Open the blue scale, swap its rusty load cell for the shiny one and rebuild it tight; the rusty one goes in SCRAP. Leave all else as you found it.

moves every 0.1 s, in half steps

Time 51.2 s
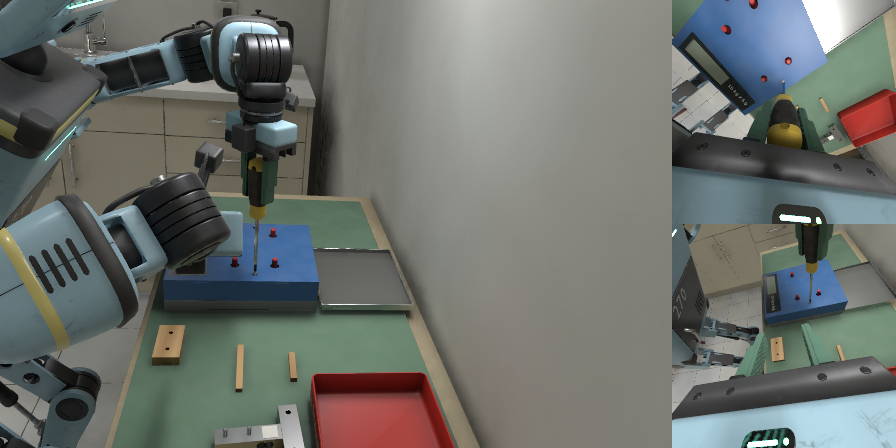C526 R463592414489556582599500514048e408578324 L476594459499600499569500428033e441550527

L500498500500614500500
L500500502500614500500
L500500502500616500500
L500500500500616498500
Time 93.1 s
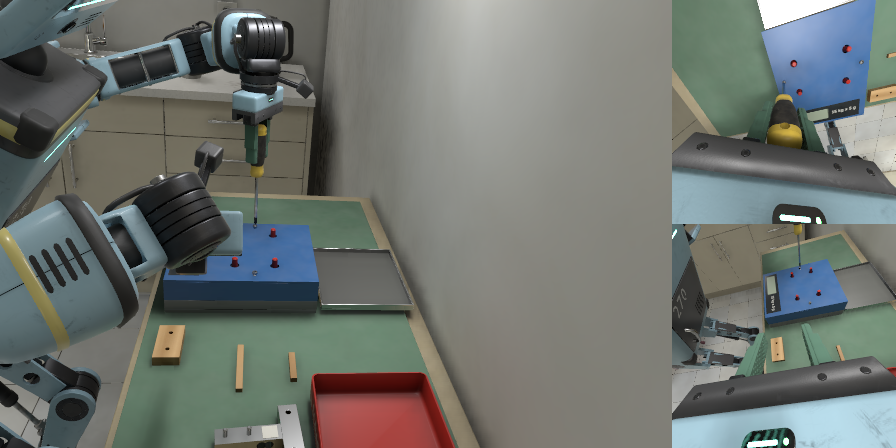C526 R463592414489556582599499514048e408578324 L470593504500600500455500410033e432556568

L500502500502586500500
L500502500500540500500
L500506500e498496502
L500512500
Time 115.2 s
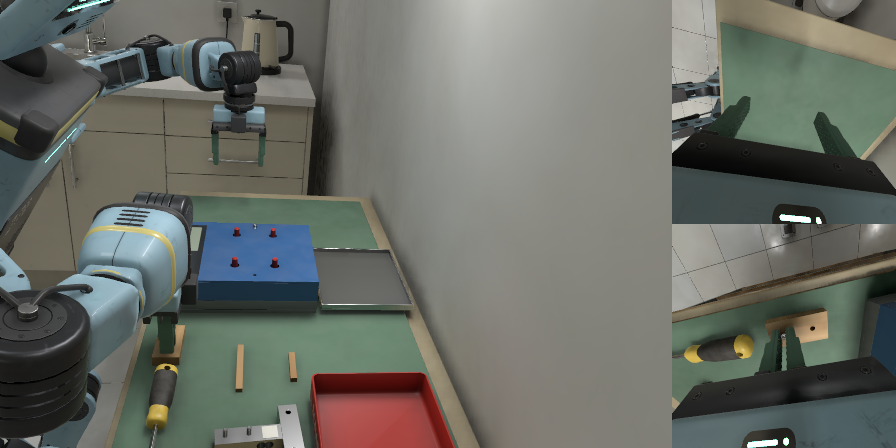C526 R448643423500600500487500599008e440585346 L453617558500600500599500513090e392571604

hold
hold
hold
R500500500500500500514
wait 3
R500498500
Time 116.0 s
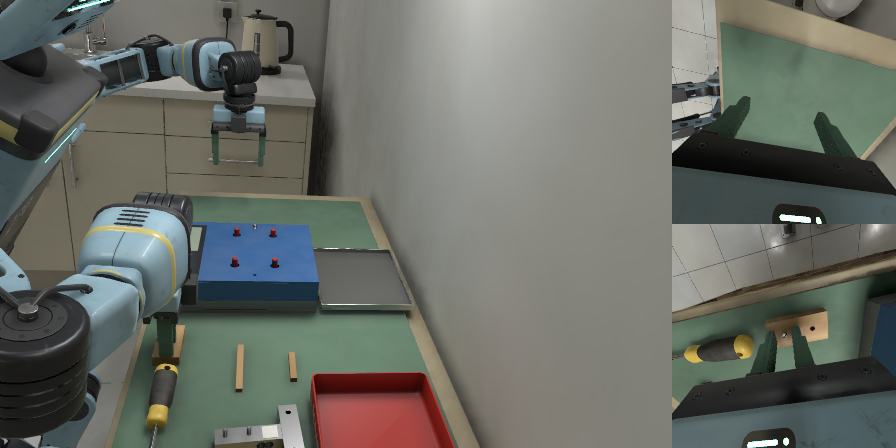C526 R448643423500600500487500599022e440585346 L453617558500600500599500513090e392571604

R500476498
R500450500
R500428502
R500418506500502500500
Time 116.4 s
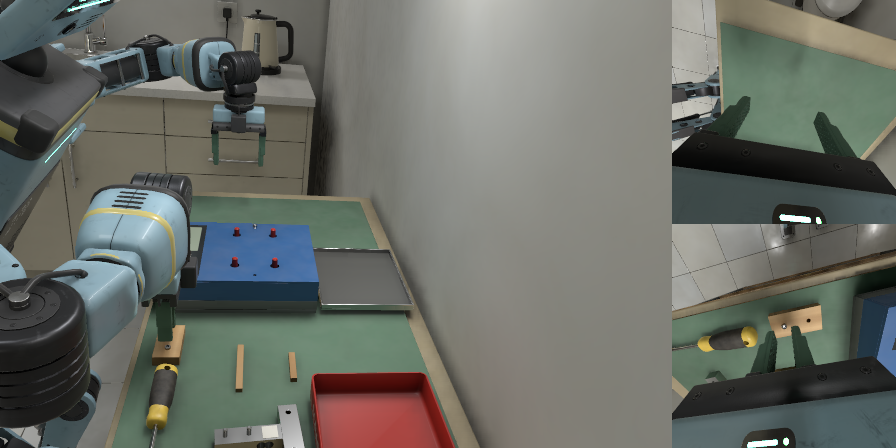C526 R448633423500600500487500599022e441581346 L453617558500600500599500513090e392571604

R505428516500522500500
R509450530500548500500e527468531
R514472547500576502500e536474546
R517486559500596502500
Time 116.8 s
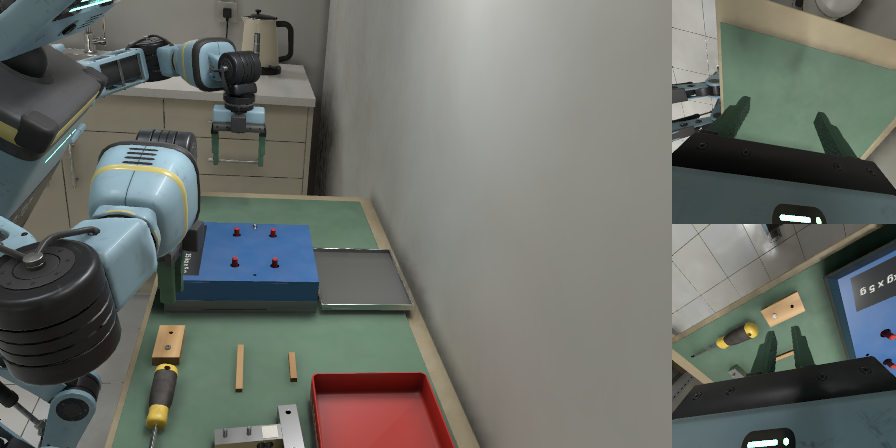C526 R450621429500600500520500598022e446574352 L453617558500600500599500513090e392571604

R519494565500604500500
R519498565500606498500
R519500567500606500500e533486562
R519500567500606500500
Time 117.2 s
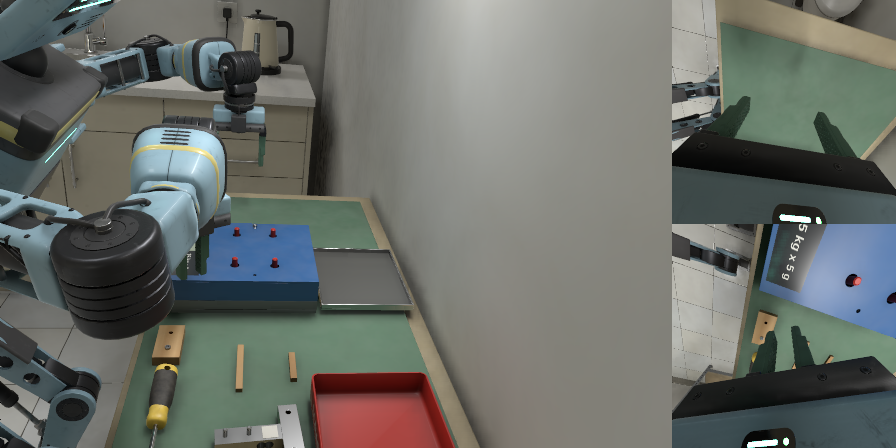C526 R454621443499600500583501556022e454572366 L453617558500600500599500513090e392570604

R519500567500606500500
R519500567500608500500
R519498567500606498500
R519498567500606498500e515484561
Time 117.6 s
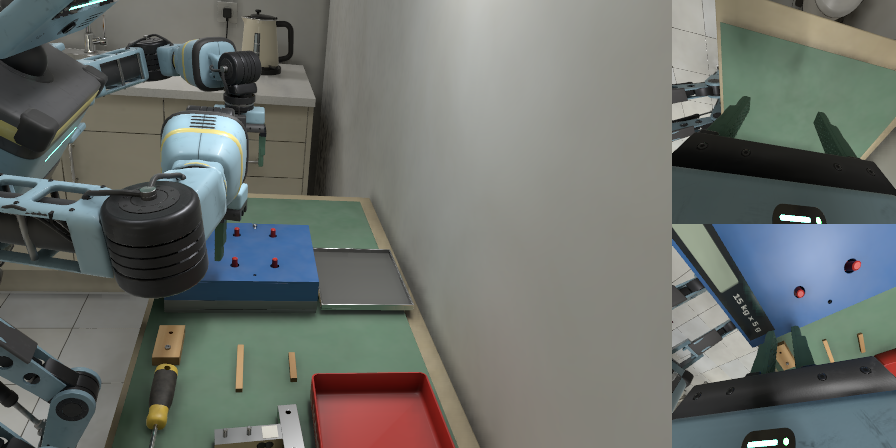C526 R458621458499600499598500480022e460570381 L453617558500600500599500513090e392570604

R519500567502606500500 Le500502502
R521500565502606500500
R519500565500606500500
R519494567500606498500e505484568
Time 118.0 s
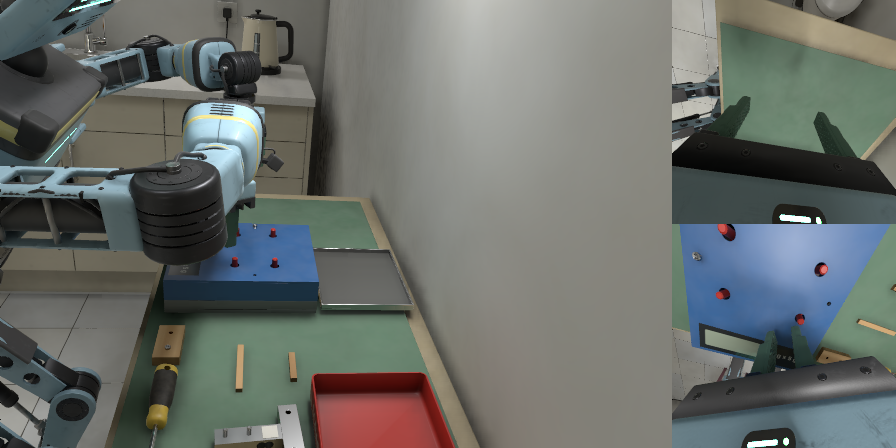C526 R462620472499600500555500416022e462569394 L453617558500600500599500513090e392571604

R517500567500606500500e501482566
R519500567500606500503e499490568
R521498567500608500500e497494570
R519504565500606500500e493494564
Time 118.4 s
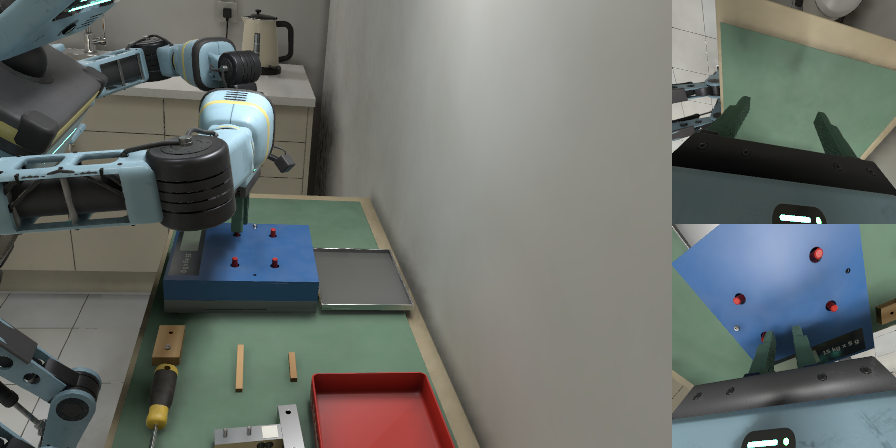C526 R466621487499600500479500402025e462566409 L453617558500600500599500513090e392571604

R519498567500606500500e491488566
R517500565500604500500e487494565
R513512555500590500500
R514514545500570498500
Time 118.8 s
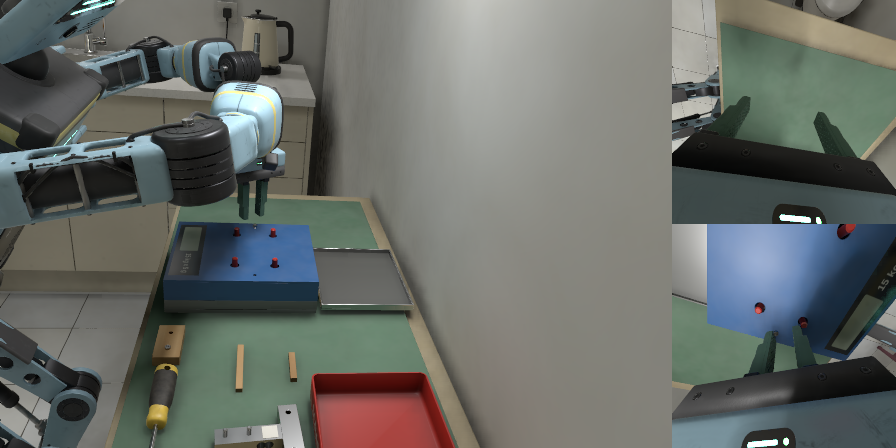C526 R469621499499600500422499437025e459565423 L453617558500600500599500513090e393571604

R509516524500540500500
R504508508502514500500
R500502500
hold
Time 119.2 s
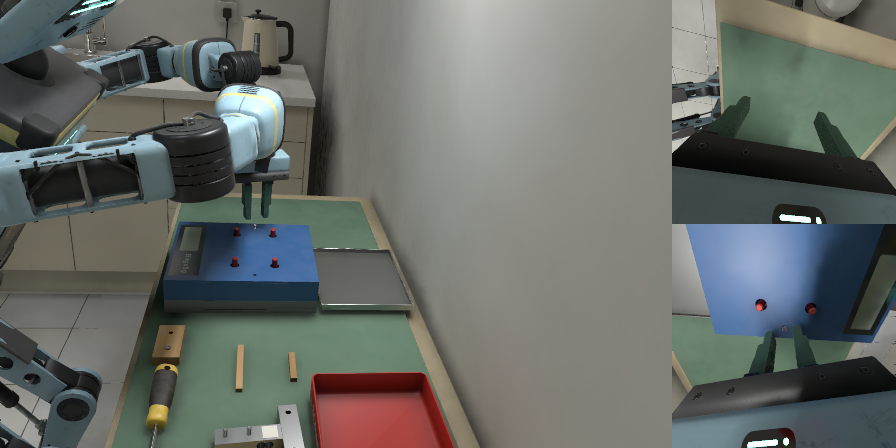C526 R470623503500600500409500458025e458566426 L453617558500600500599500513090e393571604

hold
R500512500
R498526500
R498530500498500500500
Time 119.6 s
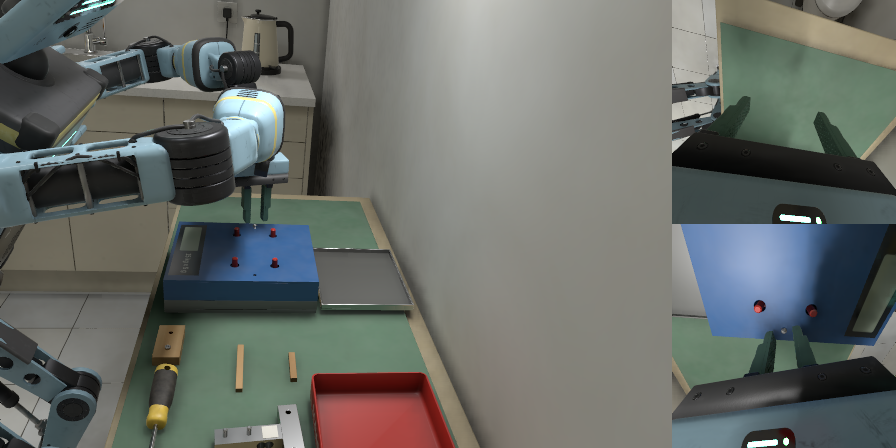C526 R470626503500600501409500458025e459568426 L453617558500600500599500513090e392571604

R500522500
hold
R500504500
R500500500500500500475
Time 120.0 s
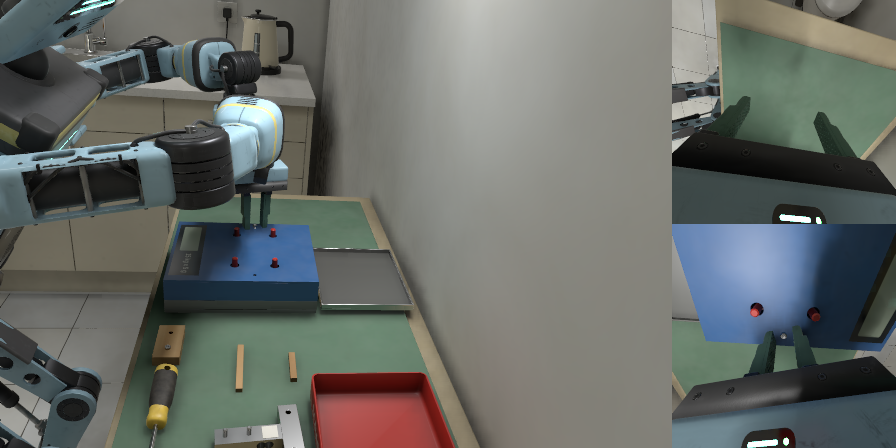C526 R470629503500600500409500458025e459569427 L453617558500600500599500513090e392571604

hold
hold
R500500500
hold
hold
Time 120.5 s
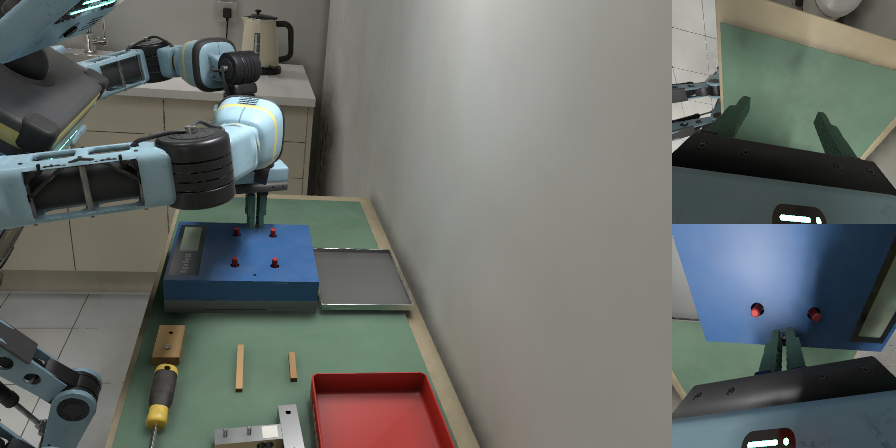C526 R470629503500600500409500458008e459569427 L453617558500600500599500513090e392571604

R500500500500450500500
R500500500502400500500
R500500500502382500500
R500500500502382498500
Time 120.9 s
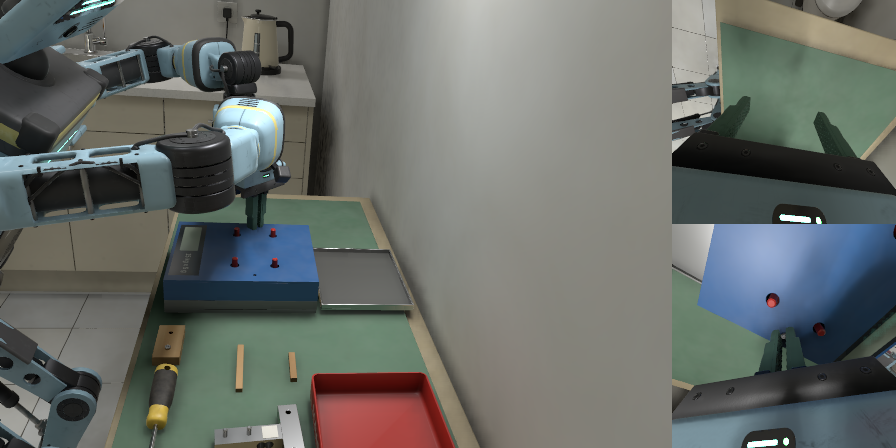C526 R470629503500600500447500415008e459570427 L453617558500600500599500513090e392571604

R500500500500380498500
R500500500500380498500
R500500500500380500500
R500500500500380500500
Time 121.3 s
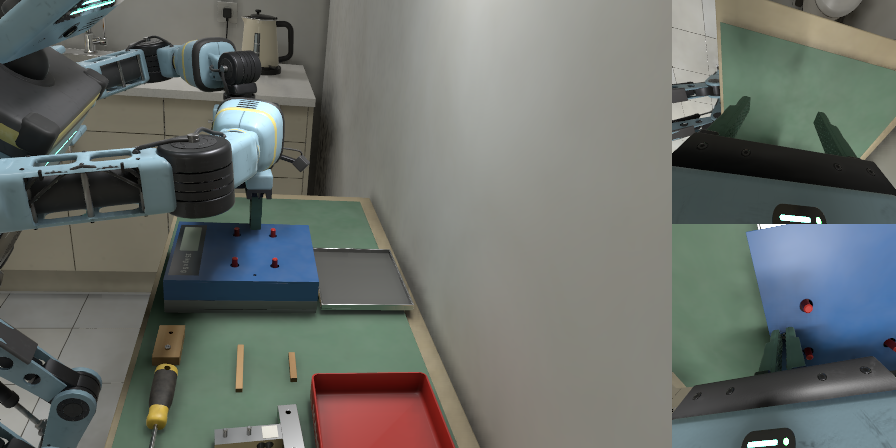C526 R470629503500600500532500405008e459572427 L453617558500600500599500513090e392571604

R500500500500380498500
R500500500502380498500e500496498
R500500500500380500500
R500500500500380500500
